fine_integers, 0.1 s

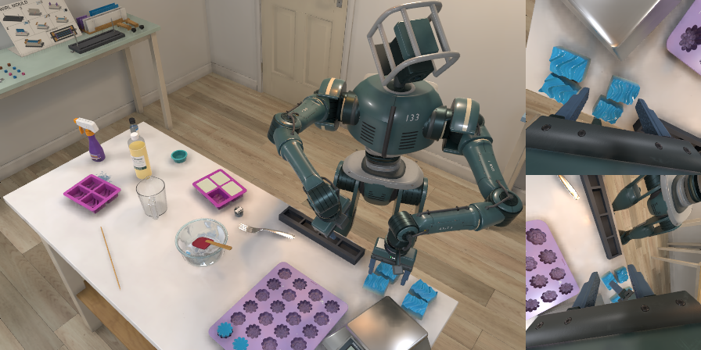R 499 -73 1122, -44 17 -88, -81 36 47, 50. L 510 87 984, 1 -3 -100, -7 -100 3, 83. Base. Camera 1369 39 2053, -71 -27 -65, -34 94 -2
49904,-7330,112170,15339,-23434,-5622,5025,50962,8707,98395,31068,-1130,102,8286,0,0,0

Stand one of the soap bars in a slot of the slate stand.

50852,-8184,112726,12891,-23908,-5937,5425,50232,6994,97896,31287,-1937,-85,8286,-5,-15,-1
